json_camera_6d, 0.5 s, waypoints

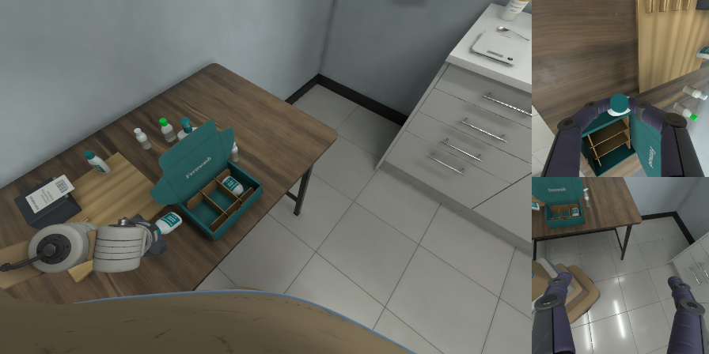R 434 82 324, -32 -11 94, 85 -48 24, 126, tips 0 -74 146, 0 74 147. L -283 141 620, -21 12 97, -64 -77 -4, 17, tips 0 16 145, 0 -18 146. Base. Head 12 57. Camera 731, 0 -54 -84
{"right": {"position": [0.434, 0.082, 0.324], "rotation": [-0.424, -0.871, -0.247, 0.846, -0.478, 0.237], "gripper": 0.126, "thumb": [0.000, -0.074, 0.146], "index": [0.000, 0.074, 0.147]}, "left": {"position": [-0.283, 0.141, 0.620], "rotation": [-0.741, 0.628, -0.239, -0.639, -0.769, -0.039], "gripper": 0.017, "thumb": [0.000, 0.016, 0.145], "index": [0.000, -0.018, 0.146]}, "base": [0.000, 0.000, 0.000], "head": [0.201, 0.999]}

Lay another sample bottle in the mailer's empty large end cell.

{"right": {"position": [0.434, 0.082, 0.324], "rotation": [-0.424, -0.871, -0.247, 0.846, -0.479, 0.236], "gripper": 0.126, "thumb": [0.000, -0.074, 0.146], "index": [0.000, 0.074, 0.147]}, "left": {"position": [-0.232, 0.125, 0.617], "rotation": [-0.258, 0.952, -0.163, -0.949, -0.281, -0.140], "gripper": 0.002, "thumb": [0.000, -0.012, 0.129], "index": [0.000, 0.023, 0.120]}, "base": [0.000, 0.000, 0.000], "head": [0.200, 0.999]}
